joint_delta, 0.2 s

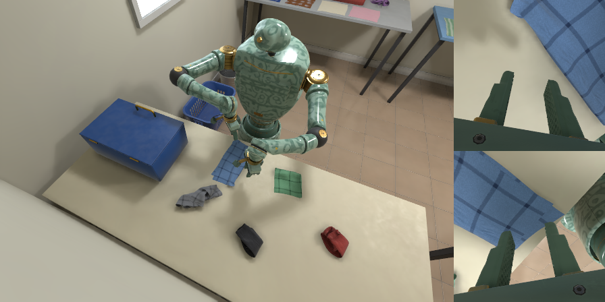R joints 109 30 -96 117 -113 87 -74, 439 -46 88, -1 20 -98, -70 -70 -13, 35. L joints 92 21 -69 76 119 -119 37, 608 101 85, 0 -12 -99, -82 -57 7, 35. Torso joints 202. Base. Camera 1087 205 960, -51 -23 -83, -43 90 1

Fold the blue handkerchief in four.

R480539514483510486530500 L486505512522498495434500 B500500500
